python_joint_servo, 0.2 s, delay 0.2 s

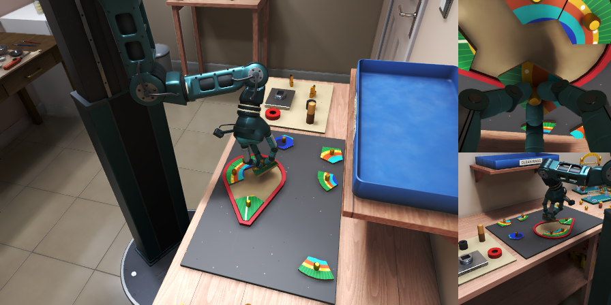R joints -52 -5 100 -33 -109 -48, 305 177 84, 21 15 -97, -13 98 12, 8, tips 0 -12 152, 10 6 152, -12 7 152. Torso joints 836. Base. Camera 763 -339 723, -57 49 -66, 69 72 -6
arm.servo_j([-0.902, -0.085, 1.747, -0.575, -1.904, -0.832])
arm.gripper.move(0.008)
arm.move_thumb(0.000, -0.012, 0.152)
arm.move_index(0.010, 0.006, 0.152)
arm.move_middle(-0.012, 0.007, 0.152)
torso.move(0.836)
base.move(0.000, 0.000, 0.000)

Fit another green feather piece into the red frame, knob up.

arm.servo_j([-0.812, -0.007, 1.608, -0.727, -1.757, -1.329])
arm.gripper.move(0.000)
arm.move_thumb(0.000, 0.000, 0.146)
arm.move_index(-0.005, -0.003, 0.143)
arm.move_middle(0.003, -0.001, 0.143)
